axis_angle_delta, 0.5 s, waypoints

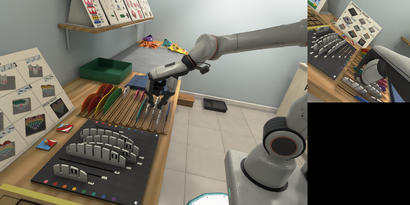R 527 -29 943, 9 3 -99, 98 16 10, 0, tips 21 52 176, 23 81 178, 9 62 105, -14 57 93, -31 56 85. Base. Camera 407 641 1302, 17 -87 -46, -96 -25 12

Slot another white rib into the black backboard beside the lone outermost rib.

position: -1.6 -4.1 -2.3; rotation: -0.09 0.04 -0.99 10.2; thumb: 0.0 0.0 0.0; index: 0.0 0.0 0.0; middle: 0.0 0.0 0.0; ring: 0.0 -0.1 -0.1; little: 0.0 0.0 0.0
base: 0.0 0.0 0.0
